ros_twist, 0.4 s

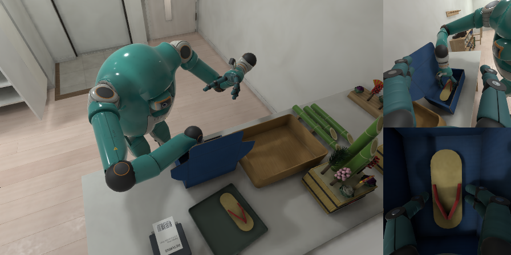R 439 -61 30, 15 20 -97, 86 -50 3, 70, tips 0 -44 145, 12 43 146, -12 43 147. L 377 115 308, -4 -99 -14, -94 9 -33, 126, tips 0 75 145, 12 -74 147, -12 -74 147. Base. Camera 698 -523 897, -38 52 -76, 80 60 1

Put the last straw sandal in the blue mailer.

right_twist: {linear: {x: -0.029, y: 0.022, z: 0.196}, angular: {x: 0.00, y: 0.00, z: -0.02}}
right_gripper: {position: 0.076}
right_thumb: {thumb_x: 0.000, thumb_y: -0.007, thumb_z: 0.000}
right_index: {index_x: 0.000, index_y: 0.006, index_z: 0.000}
right_middle: {middle_x: 0.000, middle_y: 0.006, middle_z: 0.000}
left_twist: {linear: {x: 0.000, y: 0.000, z: 0.000}, angular: {x: 0.00, y: 0.00, z: 0.00}}
left_gripper: {position: 0.126}
left_thumb: {thumb_x: 0.000, thumb_y: 0.000, thumb_z: 0.000}
left_index: {index_x: 0.000, index_y: 0.000, index_z: 0.000}
left_middle: {middle_x: 0.000, middle_y: 0.000, middle_z: 0.000}
cmd_vel: {linear: {x: 0.000, y: 0.000}, angular: {z: 0.000}}
